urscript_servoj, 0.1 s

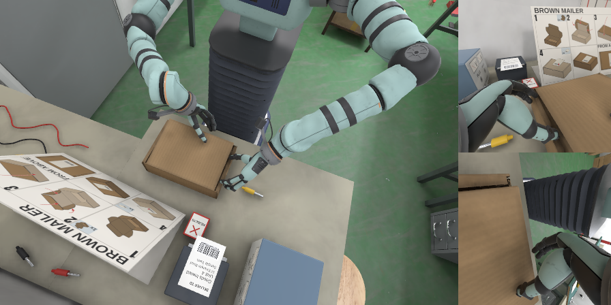R joints 61 24 -40 79 -130 109 -3, 503 7 924, 36 63 -69, -89 1 -46, 57, tips 8 2 104, 17 74 106, 4 70 105. L joints 90 57 -106 92 -148 11 -58, 589 111 927, 0 -67 -74, -100 -4 3, 64, tips 18 -1 105, 21 -78 105, 4 -78 105. Torso joints 261. Base. Camera 832 139 1552, -43 -7 -90, -36 93 10
servoj([1.0634, 0.4259, -0.7010, 1.3802, -2.2717, 1.9038, -0.0519]) # right
rq_move(74) # right
set_thumb([0.008, 0.002, 0.104]) # right
set_index([0.017, 0.074, 0.106]) # right
set_middle([0.004, 0.070, 0.105]) # right
servoj([1.5651, 0.9957, -1.8505, 1.6116, -2.5819, 0.1961, -1.0111]) # left
rq_move(51) # left
set_thumb([0.018, -0.001, 0.105]) # left
set_index([0.021, -0.078, 0.105]) # left
set_middle([0.004, -0.078, 0.105]) # left
set_torso([0.261])
set_base([0.000, 0.000, 0.0000])

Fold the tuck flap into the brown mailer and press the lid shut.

servoj([1.0313, 0.4302, -0.7028, 1.4195, -2.2982, 1.8601, -0.0412]) # right
rq_move(84) # right
set_thumb([0.010, 0.005, 0.104]) # right
set_index([0.017, 0.072, 0.106]) # right
set_middle([0.004, 0.071, 0.105]) # right
servoj([1.5641, 0.9832, -1.8616, 1.6011, -2.5757, 0.1950, -1.0112]) # left
rq_move(52) # left
set_thumb([0.013, -0.001, 0.105]) # left
set_index([0.018, -0.078, 0.105]) # left
set_middle([0.004, -0.079, 0.105]) # left
set_base([0.000, 0.000, 0.0003])
